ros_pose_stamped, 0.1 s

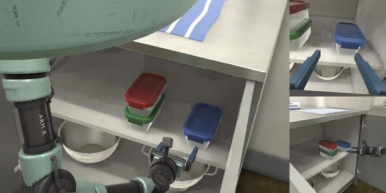R 408 -219 574, 96 1 -28, 0 -100 0, 80. Camera -431 -406 1376, 76 28 -59, 38 -93 5
pose: {position: {x: 0.4083, y: -0.2189, z: 0.5744}, orientation: {x: -0.799, y: -0.001, z: -0.602, w: 0.003}}
gripper: {position: 0.0800}

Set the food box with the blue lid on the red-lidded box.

pose: {position: {x: 0.4084, y: -0.2472, z: 0.5664}, orientation: {x: -0.798, y: -0.001, z: -0.602, w: 0.001}}
